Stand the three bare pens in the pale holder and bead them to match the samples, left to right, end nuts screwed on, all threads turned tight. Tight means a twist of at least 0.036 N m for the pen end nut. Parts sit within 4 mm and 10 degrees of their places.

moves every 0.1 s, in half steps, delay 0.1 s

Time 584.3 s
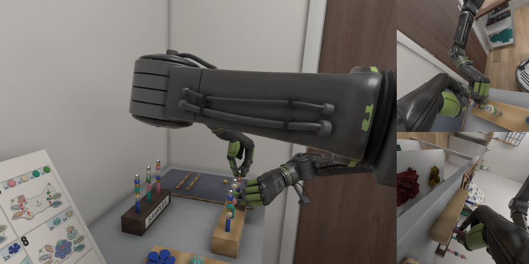C513 R531584410411537527470500405000t515535624i516555626m507545562r490543556l478541551e638538382 L529563411500600501407500463000t518462624i524444626m506450623r490457556l478459551e491505332

L506494498500532500500m500501499
hold
hold
L503496498
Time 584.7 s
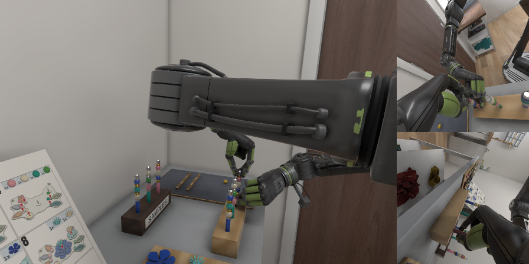C513 R531584410411537527470500404000t515535624i516555626m507545562r490543556l478541551e638538382 L529563411500600501401500486000t519462624i525444626m506450623r490457556l478459551e494507337

hold
Lt497485495
hold
hold
L503498498
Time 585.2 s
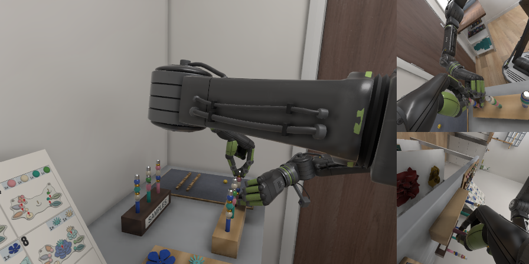C513 R531584410411537527470500405000t515535624i516555626m507545562r490543556l478541551e638538382 L529563411500600501401500486000t518461624i525444626m506450623r490457556l478459551e494507337

hold
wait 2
L505496496t498491497i498506498m500501500
L506494498498496501500t500498500i500501500m500501500
L506496498498490501500t500502500i500498500m500498500
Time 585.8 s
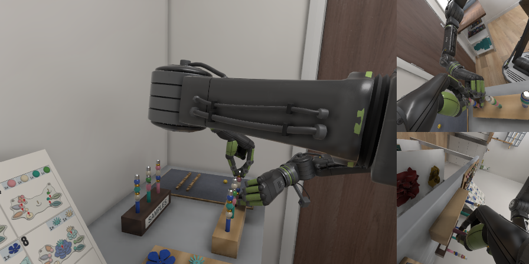C513 R531584410411537527470500405000t515535624i516555626m507545562r490543556l478541551e638538382 L529563411500600501401500486000t518462624i525444626m506450623r490457556l478459551e494507337

L505496496501484502500t500503500i500496500m500496500
L502496496501472502500t499507499i500491499m500489500r500501501l500501501
L503496498500458500500t497508499i499492499m500485501r500501502l500501504
L500498497500436500500t496507500i499495500m500488502r500502506l500501503e474482457
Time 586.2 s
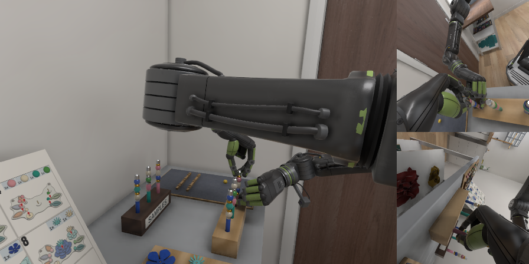C513 R531584410411537527470500404000t515535624i516555626m507545562r490543556l478541551e638538382 L529562411500600501404500474009t519467625i525440626m506446623r490457556l478459551e492507335

L500498497501420502500t497502500i499499500m500495502r500501504l501501506
L502496496501420502500r500501507l501501504
L505496496503428500500t500498500r500501505l501501504e491458474
L503498498502434499500t500499500r500501503l500500502
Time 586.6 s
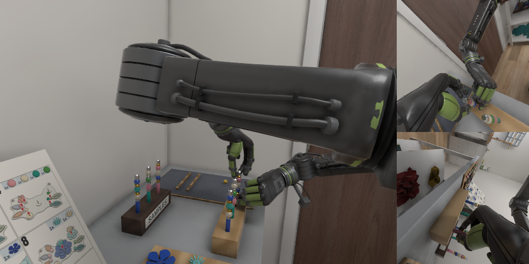C513 R531584410411537528470500404000t515535624i516555626m507545562r490543556l478541551e638538382 L529562410499600500430500428022t515472624i524435625m506435625r490459562l479460557e487501325

L503496498500442500500r500500502
L503498498500452500500r500500501l500500501
L504496499500472500500e506482505
hold
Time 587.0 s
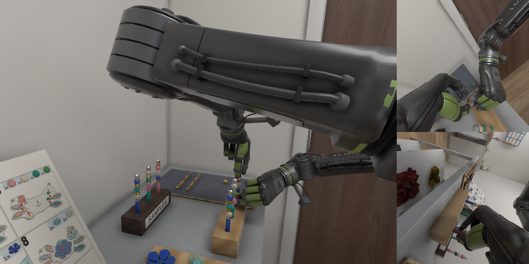C513 R531584410411537527470500404000t515535624i516555626m507545562r490543556l478541551e638538382 L529562410500600501467501406021t515471624i524435625m506436625r490460566l478461559e487493323

hold
hold
L502498499
Rt503524491 Lt500495500i500505500m500505500
L502498496
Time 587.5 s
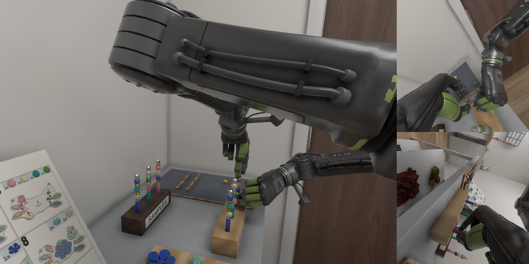C513 R531584410411537527470500404000t515535624i516555626m507545562r490543556l478541551e638538382 L529562410500600500471500404020t515471624i524435625m506436625r490460566l478461560e487492323

L503500493i500505500m500505500
Lt500496500i500506500m500505500
Lt500496500i500505500m500505500
Li500506500m500505500
